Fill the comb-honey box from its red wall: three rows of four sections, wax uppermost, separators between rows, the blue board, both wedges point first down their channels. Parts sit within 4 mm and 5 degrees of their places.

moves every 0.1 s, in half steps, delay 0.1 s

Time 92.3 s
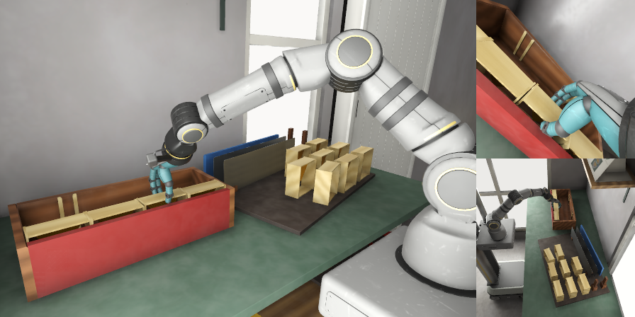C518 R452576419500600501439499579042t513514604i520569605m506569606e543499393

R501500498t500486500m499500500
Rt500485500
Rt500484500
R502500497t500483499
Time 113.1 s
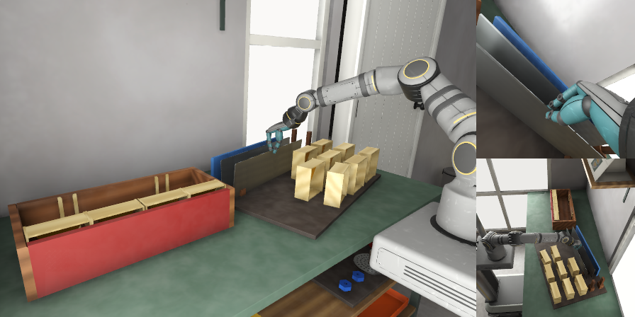C518 R528575517497600503425496566000t513534604i521543606m505544605e608508451

R539498468
R536498471
R525498481
R509498494t502516494m500492496
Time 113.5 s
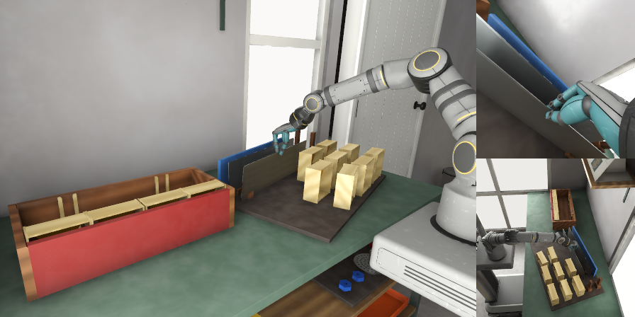C518 R533575512497600502427496568000t513534604i521542606m505544605e612503448

R498498503
hold
R495498504
hold
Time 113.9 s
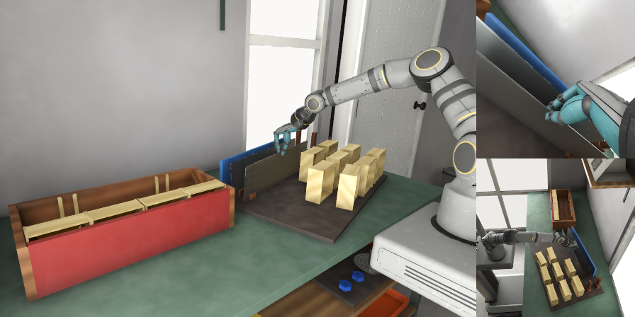C518 R534575512497600502427497568000t512533605i521541605m506543605e613502448

hold
hold
hold
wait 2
R500498500
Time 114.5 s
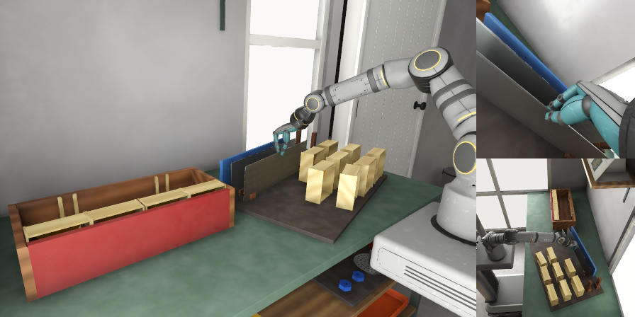C518 R533575512497600502427497568000t512533605i521541605m506543605e612503448

hold
hold
hold
R500498500t503518493i498495498
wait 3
R500494500
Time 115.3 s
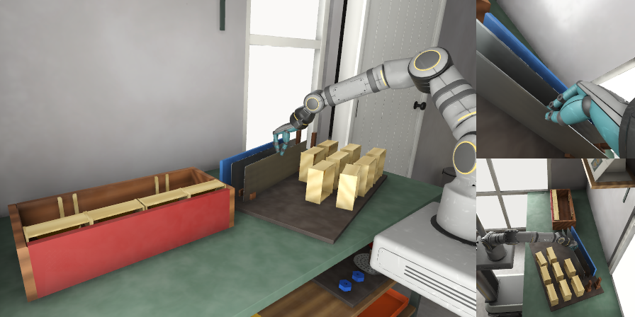C518 R533575512497600502427497568000t513533605i520541605m506543605e612503448

R500478500
R500456500
R500430500e512484489
R500408500e515482486
R500394500e513480485
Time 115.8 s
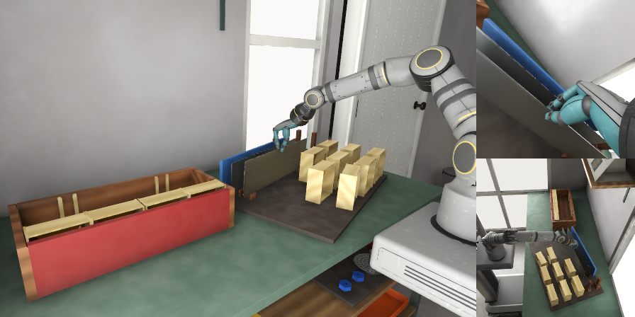C518 R533570512498600502427497568000t513533605i520541605m506543605e613501447

R502388501e510480482
R501386498e504480483
R501388498
R498400496
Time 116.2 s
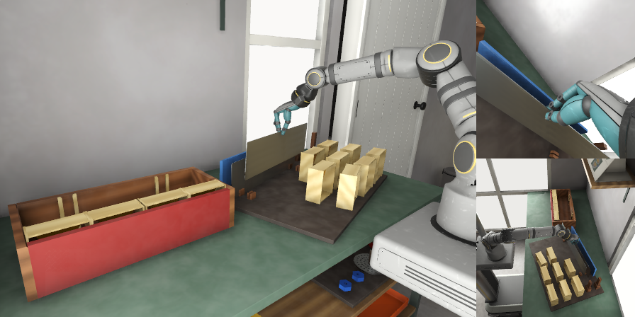C518 R533554512497600502427497568000t513533605i520541605m506543605e614499445

R492418490500502500500t504519493
R478444475
R464468461500504500500
R449484444500506500500
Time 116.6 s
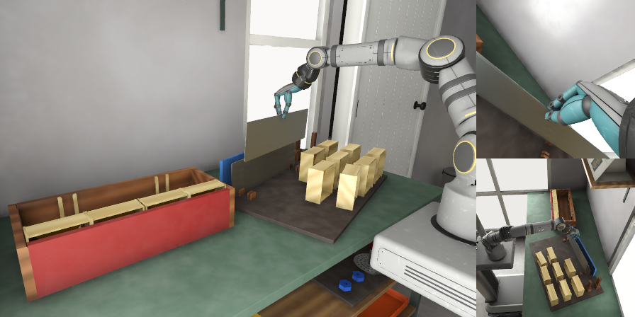C518 R532541511497600502427497568000t513533605i520541605m506543605e613496443

R435492432502506501500
R427494422502506501500
R424498420502506501500
R425496418500508500500
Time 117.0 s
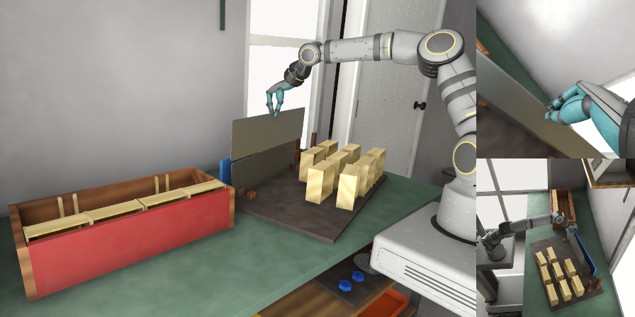C518 R523540502497600503429496570000t513533605i521542605m506543605e609493438

R424498420500508500500e458494476
R425496418500508500500
R423498417501506503500
R423496417501506503500
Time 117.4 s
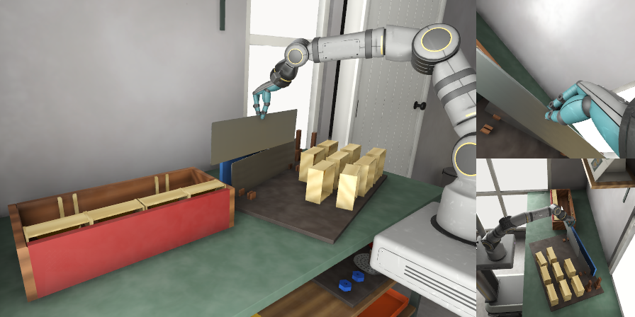C518 R512540490498600503432496573000t513533605i521542605m506543605e602491434

R425496418501506503500
R424496420500508500500
R424498420500508500500
R424498420500508500500
